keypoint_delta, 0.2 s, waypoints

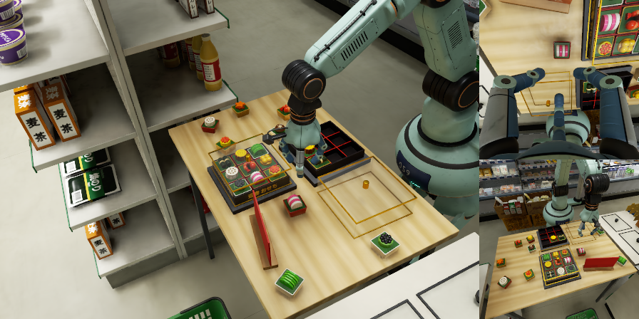R 91 738 776, -1 100 1, 20 -1 98, 52, tips 0 -34 147, 30 17 147, -30 17 147. Base. Camera 927, -6 67 74, 100 10 0

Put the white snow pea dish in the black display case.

R488500447499499492498501502t500500500i501500500m499500500 B500500500
